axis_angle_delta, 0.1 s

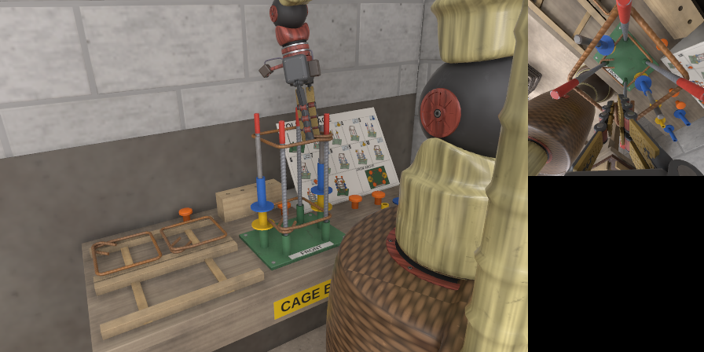R 408 -255 305, -21 4 -98, 35 -93 -11, 7. Base. Camera -25 481 518, 58 -74 -35, -80 -60 -5

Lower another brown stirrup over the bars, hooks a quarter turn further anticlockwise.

position: 0.1 0.1 -3.9; rotation: -0.32 -0.95 0.00 0.5; gripper: 0.0
base: 0.0 0.0 0.0
